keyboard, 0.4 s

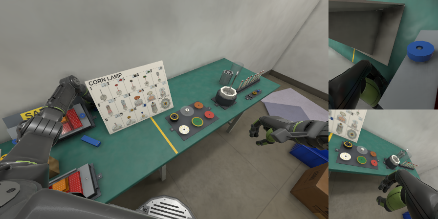R 337 410 227, 0 100 0, -1 0 100, 16, tips 15 32 124, 23 62 125, 6 63 126, -10 40 66, -22 39 59. L -438 582 552, -41 86 31, -91 -40 -9, 0, tips 21 -44 80, 17 -48 125, 6 -44 75, -10 -40 66, -23 -39 60. Base. Head 12 48. Camera 615, 0 75 67, 100 0 0

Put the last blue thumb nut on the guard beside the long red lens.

L> a9 f1 s3 k1 q1 j3
